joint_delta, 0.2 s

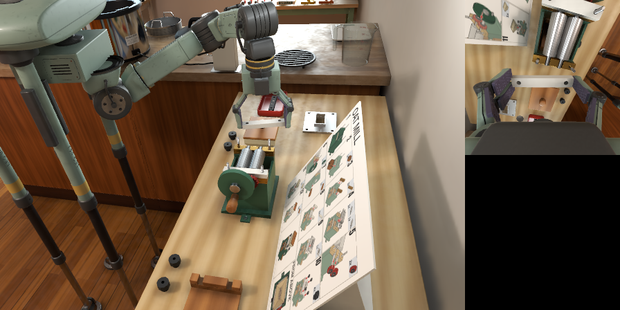R joints -30 111 73 91 -111 -106 17, 696 -167 182, 1 0 -100, -99 -10 -1, 103. Torso joints 618. Base. Camera 750 -908 645, -15 79 -60, 99 12 -9

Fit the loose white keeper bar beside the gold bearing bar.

R504481485548499503573488 T499
